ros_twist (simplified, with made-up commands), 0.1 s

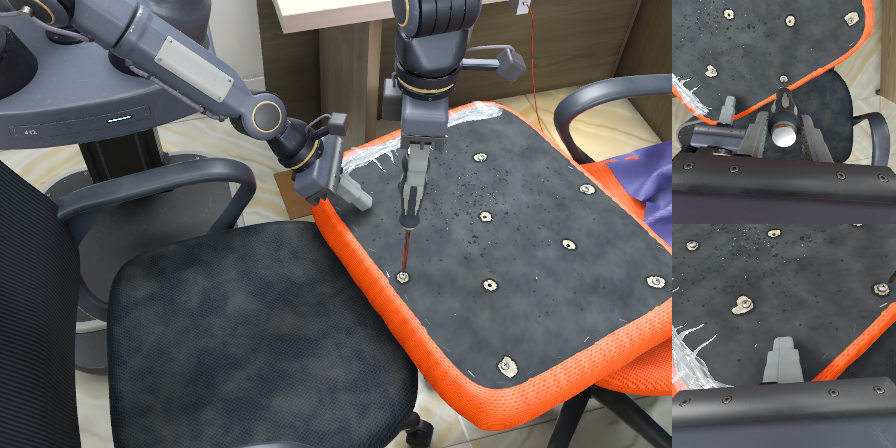R 390 410 654, 25 64 -73, 93 -37 0, 0. L 536 431 873, 0 0 -100, 95 -33 0, 35. Camera 1096 192 1470, -63 16 -76, 24 97 0

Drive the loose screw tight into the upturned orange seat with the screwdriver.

right_twist: {linear: {x: 0.000, y: 0.000, z: 0.000}, angular: {x: 0.00, y: 0.00, z: 0.00}}
right_gripper: {position: 0.000}
left_twist: {linear: {x: 0.004, y: -0.004, z: -0.005}, angular: {x: 0.01, y: -0.05, z: 2.10}}
left_gripper: {position: 0.026}
